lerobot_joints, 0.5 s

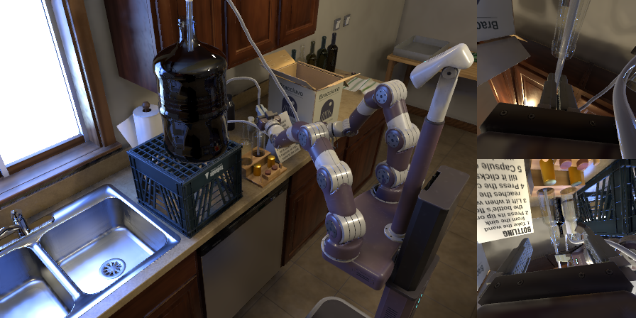R joints 20 1 22 128 -57 -52 25, 495 -187 1125, 85 40 -33, -42 91 0, 94. L joints -27 36 14 80 0 -51 0, 674 -120 1225, 88 -44 19, 45 89 0, 9. Torso joints 708. Base. Camera -273 1071 2012, 55 -61 -57, -74 -67 -1
{"right_j1.pos": 19.7, "right_j2.pos": 1.4, "right_j3.pos": 22.3, "right_j4.pos": 127.8, "right_j5.pos": -57.2, "right_j6.pos": -52.3, "right_j7.pos": 25.5, "right_grip.pos": 100, "left_j1.pos": -26.6, "left_j2.pos": 36.4, "left_j3.pos": 14.2, "left_j4.pos": 79.6, "left_j5.pos": -0.3, "left_j6.pos": -50.9, "left_j7.pos": 0.4, "left_grip.pos": 9, "t1.pos": 707.8, "forward.pos": 0.0, "left.pos": 0.0, "turn_left.pos": 0.0}

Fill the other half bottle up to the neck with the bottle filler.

{"right_j1.pos": 19.7, "right_j2.pos": 1.5, "right_j3.pos": 22.2, "right_j4.pos": 127.7, "right_j5.pos": -57.3, "right_j6.pos": -52.2, "right_j7.pos": 25.6, "right_grip.pos": 100, "left_j1.pos": -26.6, "left_j2.pos": 36.5, "left_j3.pos": 14.3, "left_j4.pos": 79.7, "left_j5.pos": -0.4, "left_j6.pos": -50.4, "left_j7.pos": 0.5, "left_grip.pos": 0, "t1.pos": 707.5, "forward.pos": -0.2, "left.pos": -0.2, "turn_left.pos": 0.0}
